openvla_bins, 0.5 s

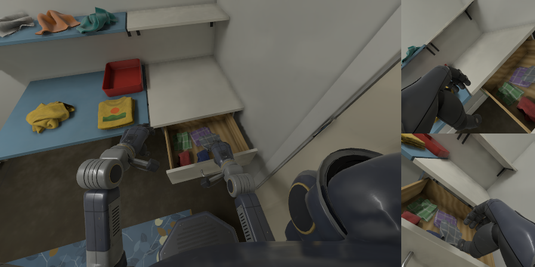R 61 92 688, -10 18 98, -24 -96 16, 30, tips 15 24 125, 21 70 125, 4 70 125, -13 71 122, -27 73 109. L -191 35 570, 3 26 97, -8 96 -25, 63, tips 14 -8 124, 21 -85 126, 4 -86 125, -13 -86 122, -27 -88 109. Base. Head -15 55. Camera 1408, -1 -57 -82

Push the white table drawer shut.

128 128 127 128 128 128 81 128 128 128 128 128 128 128 128 128 128 128 128 128 128 128 128 128 127 129 128 128 166 128 128 128 128 128 128 128 128 128 128 128 128 128 128 128 83 128 128 128 128
